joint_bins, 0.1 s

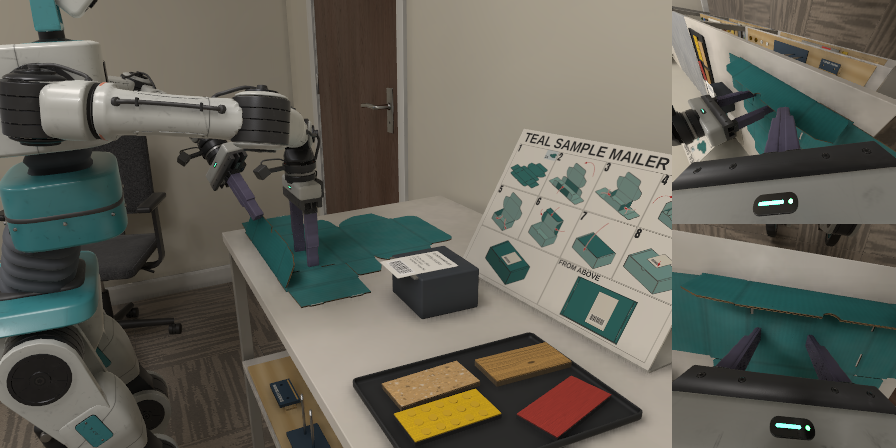R joints 83 19 -101 83 85 -77 67, 481 -62 15, 0 0 -100, 2 100 0, 84. L joints 77 62 -102 125 69 -30 92, 412 83 76, 29 -64 -71, -28 65 -70, 0. Torso joints 361. Base. Camera 146 -1129 462, 34 88 -33, 93 -37 -5

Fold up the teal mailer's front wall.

128 128 128 128 128 128 128 168 135 128 129 135 130 112 129 0 128 128 128 128
